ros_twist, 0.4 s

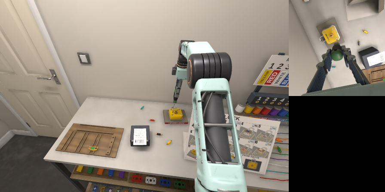R 674 26 270, 0 1 -100, -100 2 0, 31. Base. Camera 5 146 773, 77 10 -63, 13 -99 0

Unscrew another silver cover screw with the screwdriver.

twist: {linear: {x: 0.001, y: -0.002, z: 0.000}, angular: {x: 0.00, y: 0.02, z: -2.01}}
gripper: {position: 0.000}
cmd_vel: {linear: {x: 0.000, y: 0.000}, angular: {z: 0.000}}
